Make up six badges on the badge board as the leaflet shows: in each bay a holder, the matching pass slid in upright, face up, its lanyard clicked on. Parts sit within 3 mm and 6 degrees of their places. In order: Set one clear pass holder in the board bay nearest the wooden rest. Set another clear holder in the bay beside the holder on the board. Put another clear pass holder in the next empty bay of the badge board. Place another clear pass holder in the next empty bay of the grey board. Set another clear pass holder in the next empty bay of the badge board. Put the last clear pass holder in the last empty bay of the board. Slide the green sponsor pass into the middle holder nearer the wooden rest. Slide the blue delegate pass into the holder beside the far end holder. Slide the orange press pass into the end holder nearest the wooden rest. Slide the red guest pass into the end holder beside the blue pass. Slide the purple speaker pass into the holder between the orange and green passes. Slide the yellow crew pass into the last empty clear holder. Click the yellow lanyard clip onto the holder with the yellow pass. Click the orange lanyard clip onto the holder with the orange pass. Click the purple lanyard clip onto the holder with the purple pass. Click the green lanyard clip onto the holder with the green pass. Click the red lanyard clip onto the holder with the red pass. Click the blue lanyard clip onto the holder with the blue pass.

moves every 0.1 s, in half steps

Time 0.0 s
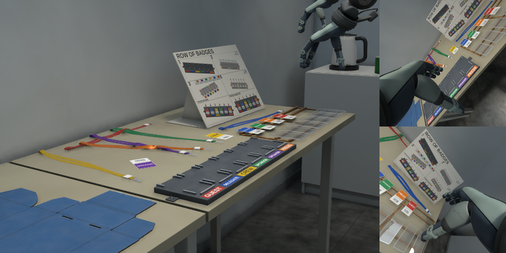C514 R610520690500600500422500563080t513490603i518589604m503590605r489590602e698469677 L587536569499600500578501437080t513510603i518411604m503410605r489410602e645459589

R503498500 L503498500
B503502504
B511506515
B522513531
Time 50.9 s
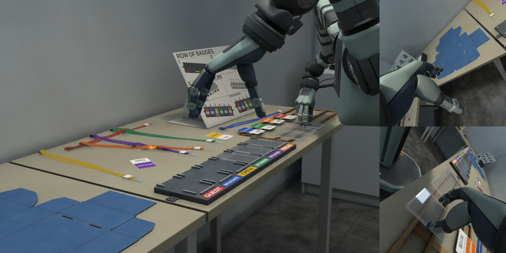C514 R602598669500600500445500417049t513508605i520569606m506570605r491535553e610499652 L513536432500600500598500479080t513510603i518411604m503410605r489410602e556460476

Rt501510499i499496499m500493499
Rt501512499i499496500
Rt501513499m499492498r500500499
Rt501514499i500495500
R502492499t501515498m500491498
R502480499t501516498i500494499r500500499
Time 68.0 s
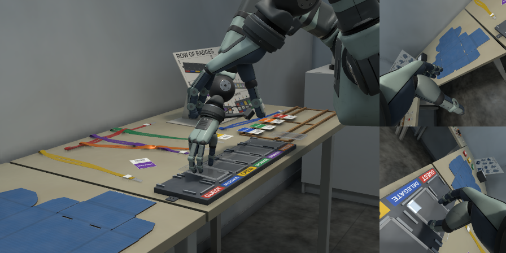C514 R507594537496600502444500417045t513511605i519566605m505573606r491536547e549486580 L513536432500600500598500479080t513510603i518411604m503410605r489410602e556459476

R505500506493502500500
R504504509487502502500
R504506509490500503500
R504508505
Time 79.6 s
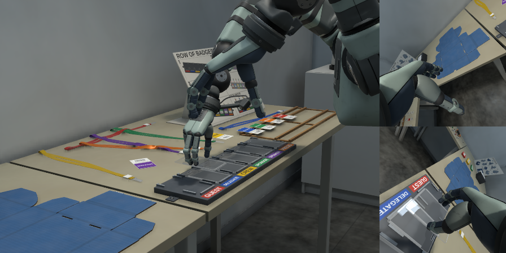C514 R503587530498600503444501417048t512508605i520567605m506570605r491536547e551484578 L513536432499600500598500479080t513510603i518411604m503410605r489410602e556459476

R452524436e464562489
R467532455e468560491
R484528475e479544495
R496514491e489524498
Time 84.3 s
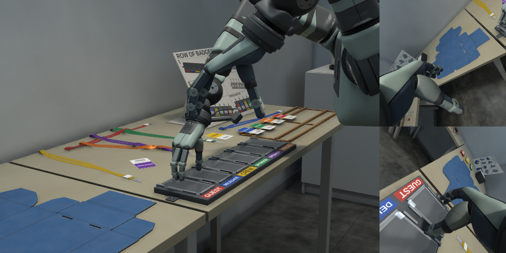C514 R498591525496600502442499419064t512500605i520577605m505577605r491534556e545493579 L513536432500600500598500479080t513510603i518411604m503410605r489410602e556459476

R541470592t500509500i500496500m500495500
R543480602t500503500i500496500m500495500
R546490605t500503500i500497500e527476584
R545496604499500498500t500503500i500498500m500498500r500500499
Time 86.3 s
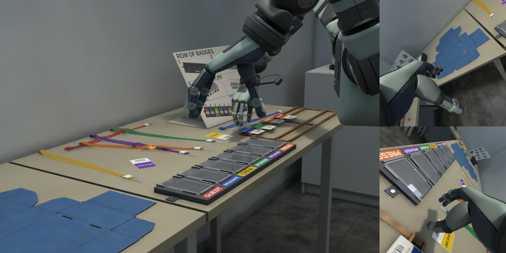C514 R543588635498600500440499420049t513509605i520570606m505570605r491534556e595484642 L514536432500600500598500479080t513510603i518411604m503410605r489410602e556460476

R543500602
R542500601
R543502602
R542510601
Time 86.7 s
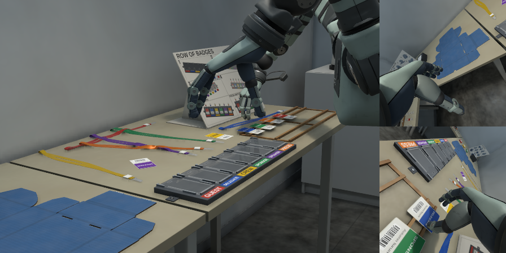C514 R552588657499600500440499420049t513509605i520570606m505570605r491534556e601488646 L513536432499600500598500479080t513510603i518411604m503410605r489410602e556460476

R541518596
R534530572500502500500
R521534545
R510524520
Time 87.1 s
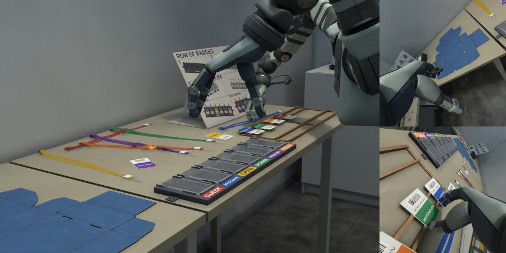C514 R558595671499600499439499421049t513509605i520570606m505570605r491534556e604499651 L514536433499600500598500479080t513510603i518411604m503410605r489410602e556460476

R504506505
hold
hold
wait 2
R500498497
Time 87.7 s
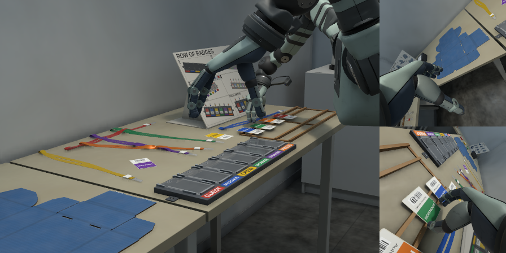C514 R558595671499600500439499421049t513509605i520570606m505570605r491534556e604500652 L513536433499600500598500479080t513510603i518411604m503410605r489410602e556460476

R499498496
hold
R500498497
hold
hold
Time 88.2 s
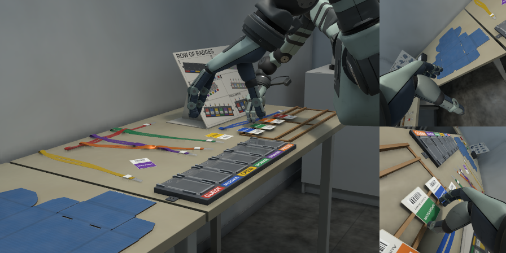C514 R558595671499600500439499421049t513509605i520570606m505570605r491534556e603500652 L513536433499600500598500479080t513510603i518411604m503410605r489410602e556460476

R500510497499496498500
R499520496499492498500
R499520496
R499512498
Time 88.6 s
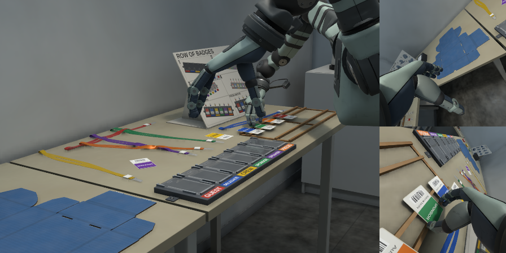C514 R557598670500600499442499418049t513509605i520570606m505570605r491534556e602503653 L513536433500600500598500479080t513510603i518411604m503410605r489410602e556460476

R502510499
R502510499
hold
hold
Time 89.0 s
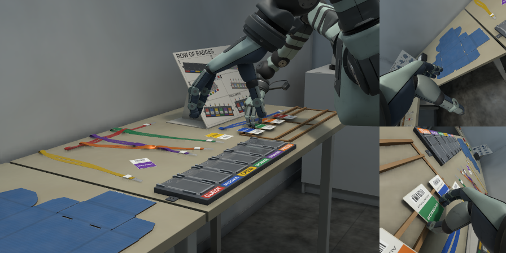C514 R557599670500600500442500418050t513508604i520570606m505570605r491534556e601504653 L514536432499600500598501479080t513510603i518411604m503410605r489410602e556459476

Rt499501500m500501501
hold
Rt499503500i500499500m500499501
Rt499506500i500495500m500495501
R504510499t499510500i500492499m500492500
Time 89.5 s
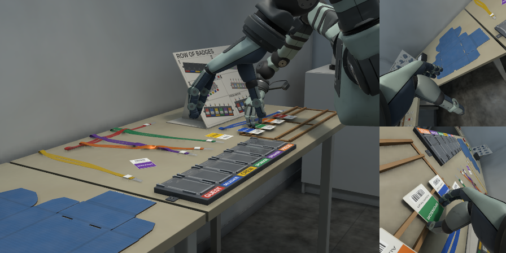C514 R557599670500600500442500418048t513508604i520568606m506569605r491534556e601504653 L514536432499600500598500479080t513510603i518411604m503410605r489410602e556460476

Rt499512500i500490500m500489500
Rt500506500i499499500m499498500
Rt500511499i499499500m499498499r500500498
Rt500515498i499499499m499498499
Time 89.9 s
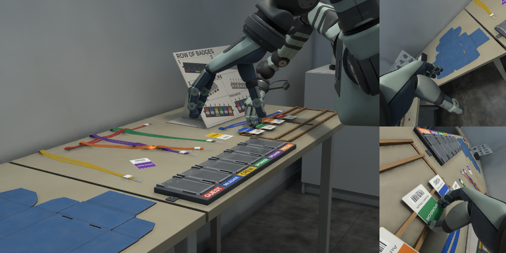C514 R557599671500600500442500418040t513510604i520562605m505564605r491534555e601504653 L514536432499600500598500479080t513510603i518411604m503410605r489410602e556460476

Rt501516498i500496499m500496499r500500497
hold
Rr500500498
Rr500500498
Rr500500498
R503504498
R503500498r500500498
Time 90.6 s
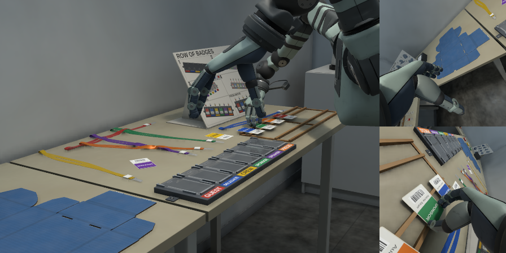C514 R557599671500600500442500419040t513511604i520562605m505564605r491534551e601503653 L514536432499600500598500479080t513510603i518411604m503410605r489410602e556460476

R502496496
R502488496
R502476496t501514498r500501498
R502468499
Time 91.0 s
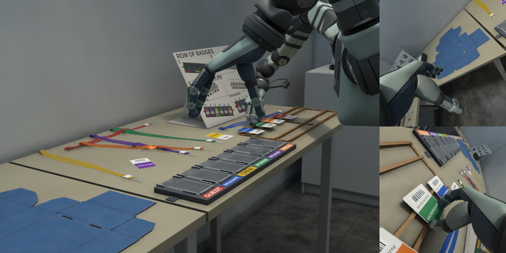C514 R557597671500600499442499419039t512512605i520563605m505565605r491534549e602502652 L513536433500600499598500479080t513510603i518411604m503410605r489410602e556460476

R502478499
hold
Rr500501499
R500498497
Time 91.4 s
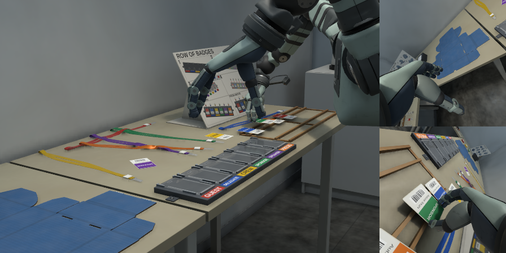C514 R557595671500600499442499419039t512512604i520563605m505565605r491535547e602500652 L513536433499600500598500479080t513510603i518411604m503410605r489410602e556460476

hold
R501496494
R490488480
R477482459e494474489
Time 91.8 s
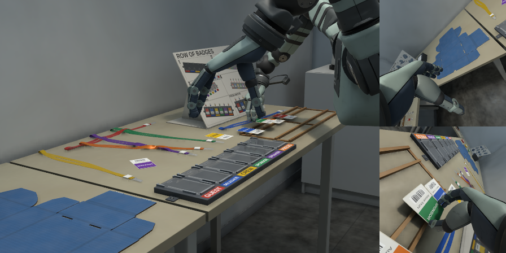C514 R556594669500600499442499419039t512512604i520563605m505565605r491536547e602499651 L514536433499600499598500479080t513510603i518411604m503410605r489410602e556460476

R464482435e488466484
R454484417501498502500
R449490411
R449494411501500502500
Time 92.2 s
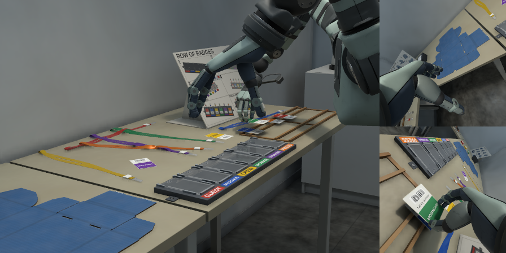C514 R547591653499600500443499418039t512512604i520563605m505565605r491536547e598492647 L513536432499600500598500479080t513510603i518411604m503410605r489410602e556459476

R450496412
R449496411502500503500
R450498412
R450498412
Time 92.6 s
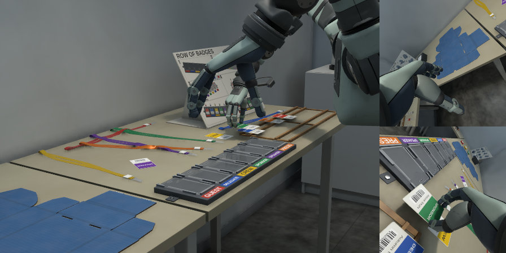C514 R536591635498600501442500418039t512512604i520563605m505565605r491536547e590488643 L513536432499600500598500479080t513510603i518411604m503410605r489410602e556459476

R450498412501500502500e463498483
R449498411501500504500e459500481
R450498412501500504500e452500476
R450500412e446500470
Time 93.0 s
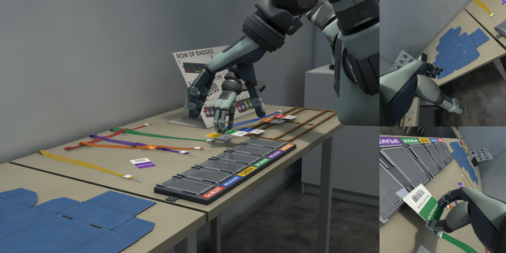C514 R525591616497600502442499418039t512512604i520563605m505565605r491536547e581487638 L513536432499600500598500479080t513510603i518411604m503410605r489410602e556459476

R450500412501500502500e445504466
R449500414
R449504414502500503500
R452510419
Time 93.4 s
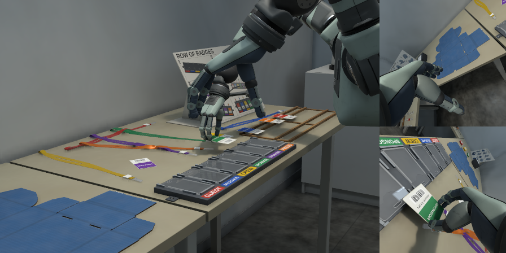C514 R513591598496600503443500418039t512512604i520563605m506565605r491536547e569488630 L513536432500600500598500479080t513510603i518411604m503410605r489410602e556460476

R465516436
R477520455
R489514478
R498504494
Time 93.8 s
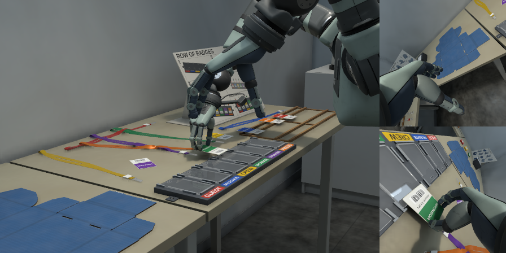C514 R507595587495600503442500418039t512512604i520563605m505565605r491536547e561491624 L513536432500600500598500479080t513510603i518411604m503410605r489410602e556460476

hold
R503498500
hold
hold
R502500503
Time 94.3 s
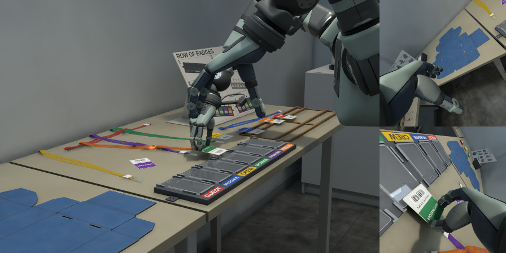C514 R507595587495600503442500418039t512512604i520563605m505565605r491536547e561491624 L513536432499600500598500479080t513510603i518411604m503410605r489410602e556460476

hold
hold
hold
R504504499
R506510498500498503500
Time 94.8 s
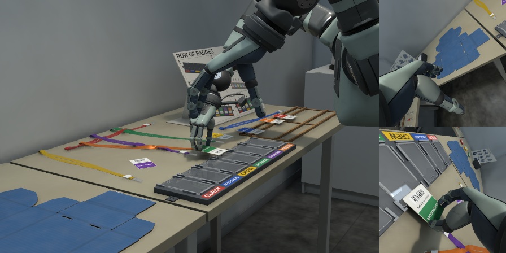C514 R508595588495600503442500418039t512512604i520563605m505565605r491536547e561491624 L513536432500600500598500479080t513510603i518411604m503410605r489410602e556460476

R508510497
R509508498500500500500
R511504494
R514500492
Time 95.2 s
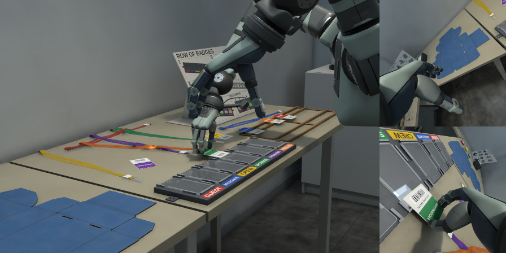C514 R509597587494600503443499418039t512513604i520563605m506566605r491536547e560492624 L513536432500600500598500479080t513510603i518411604m503410605r489410602e556460476

R516498491
R519498489
R522498486
R520498487
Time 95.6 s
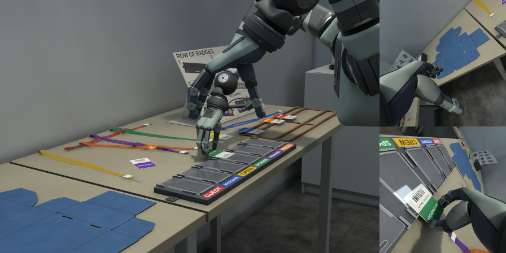C514 R513597584494600503443499418039t512513604i520563605m506566605r491536547e561491624 L513536432500600500598500479080t513510603i518411604m503410605r489410602e556460476

R512498493
hold
R503500500
hold
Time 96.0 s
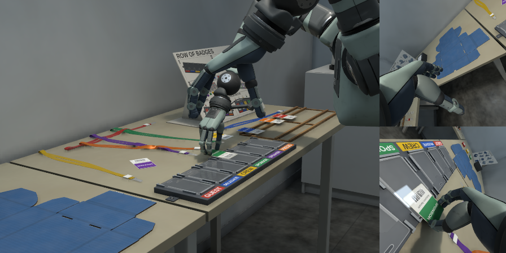C514 R514597584494600503443499418039t512513604i520563605m506566605r491536547e561490624 L513536432500600500598500479080t513510603i518411604m503410605r489410602e556460476

Rt499494500i500505500m500504500
Rt498494501m501506501
Rt498490500i499506500
Rt498488499i499506500m500506501
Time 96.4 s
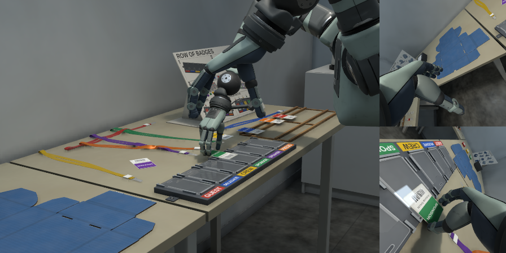C514 R514597584494600503443499418051t510506605i520569605m506571606r491536547e561491624 L513536432500600500598500479080t513510603i518411604m503410605r489410602e556460476

Rt498488498i498503500m499506500
Rt498490498m498506500
Rt499492499m498506500
Rt499493499m499506500
